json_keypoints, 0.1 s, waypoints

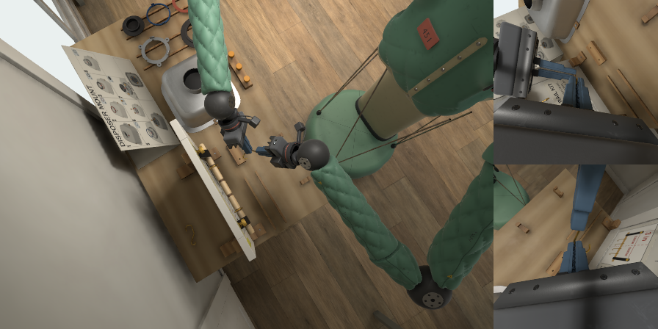R 661 -80 206, -9 59 -80, 58 69 44, 3. L 631 -48 231, 47 -51 -72, -30 68 -67, 3. Base. Camera 769 112 1261, -7 -14 -99, -86 51 -1
{"right": {"points": [672.7, -150.9, 301.8, 654.9, -87.3, 201.0, 667.9, -71.8, 211.0]}, "left": {"points": [575.3, 13.5, 317.0, 628.0, -40.0, 222.8, 634.9, -55.8, 238.4]}, "base": [0.0, 0.0, 0.000]}

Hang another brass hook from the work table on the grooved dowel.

{"right": {"points": [673.3, -151.3, 301.7, 651.3, -92.4, 197.9, 672.4, -67.3, 214.0]}, "left": {"points": [576.0, 13.9, 318.0, 628.3, -40.5, 224.2, 634.5, -54.0, 237.6]}}
